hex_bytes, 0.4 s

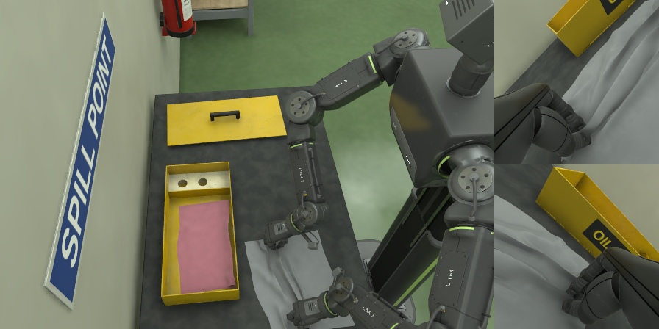R 87 1139 537, -4 100 0, -100 -4 -8, 0, tips 12 25 104, 17 37 104, 4 38 105, -11 38 102, -24 40 92. L 157 1139 333, -1 100 0, 100 1 8, 7, tips 13 -27 104, 17 -39 104, 3 -54 104, -11 -41 103, -24 -43 91. Base. Camera 1152, 0 80 60, 100 -1 0

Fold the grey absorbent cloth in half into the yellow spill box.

7FF8027A2800800800FFF8008008008008008008008008008008008008008008008027F77B0800800800FFF800800800800800800800800800800800800800800800800800800
